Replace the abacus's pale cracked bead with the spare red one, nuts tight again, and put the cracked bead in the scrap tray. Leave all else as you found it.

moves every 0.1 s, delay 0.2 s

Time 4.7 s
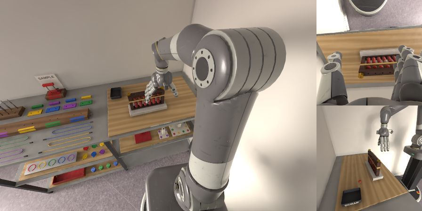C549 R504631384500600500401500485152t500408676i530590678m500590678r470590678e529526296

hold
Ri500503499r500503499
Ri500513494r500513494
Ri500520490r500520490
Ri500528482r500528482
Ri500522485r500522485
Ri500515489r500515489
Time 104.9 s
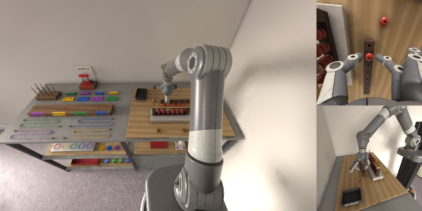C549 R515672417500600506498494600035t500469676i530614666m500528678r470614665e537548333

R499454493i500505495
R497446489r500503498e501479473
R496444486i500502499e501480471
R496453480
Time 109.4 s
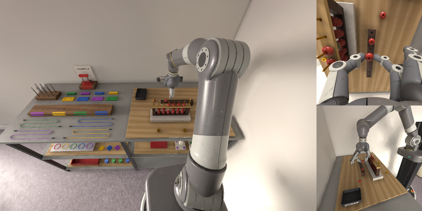C549 R523660415500600505499495600021t500476676i530601674m500521678r470602674e540544329

R500512499
R500512500
R500512501
R500511500t500505498m500492497r500505497
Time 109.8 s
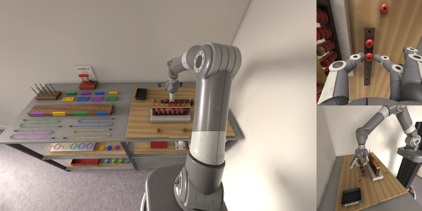C549 R524669417500600506499494600021t500476676i530601674m500521678r470602674e541547332

R500507499500499500500t500502499m500497499r500502499
Rt500499500m500501500r500501500
Rt500498500m500502500
Rt500497500m500503500
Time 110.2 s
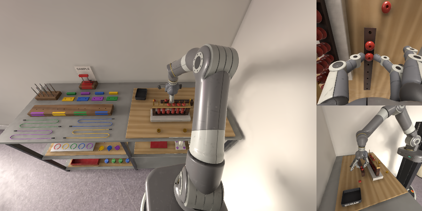C549 R524673417500600506498494600022t500476676i530601674m500522678r470603673e541548333

Rt500495500m500504500r500499501
Rt500494500i500511493m500505500r500511493
Rt500496500i500517488r500512492
R500498500i500518487r500517488
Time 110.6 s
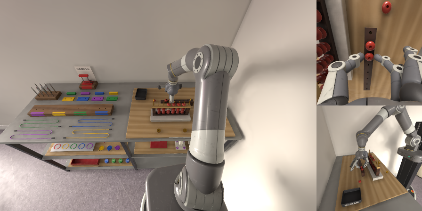C549 R524673417500600506498494600030t500472676i530601674m500526678r470603673e541548333

R500490500t500499500i500513490r500511491
R500478500i500508493r500505496
R499462496i500505496r500505496
R498451491
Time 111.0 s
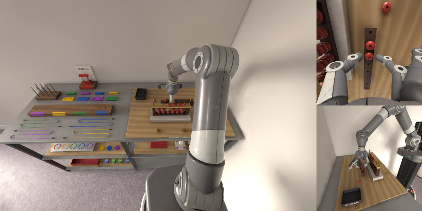C549 R524670417500600506498494600036t500469676i530620661m500529678r470617664e541546331

R498445487
R497447484r500505495
R495457478
R493470469r500504497
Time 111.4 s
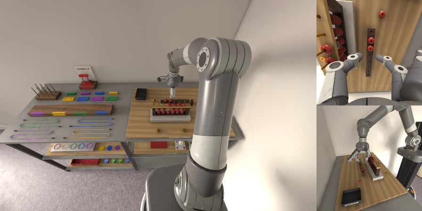C549 R523648413500600507498493600036t500469676i530624657m500529678r470621660e539536318

R491486460i500500499r500503497
R490500455r500505496
R492506462i500501499r500502498
R495505473499501500500
